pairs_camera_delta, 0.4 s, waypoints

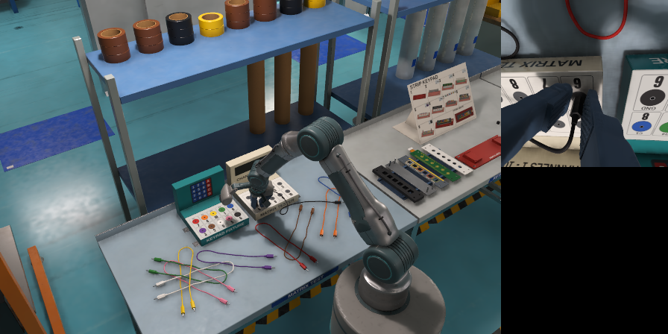R 19 153 1865, -6 52 85, -98 14 -16, 16. Base. Camera 1347, -3 -78 -63

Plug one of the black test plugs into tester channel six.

position x=+0 y=-5 z=-2 rotation rx=-12.8 ry=+2.7 rz=-2.8 | base forward=+0 left=+0 turn_left=+0.0
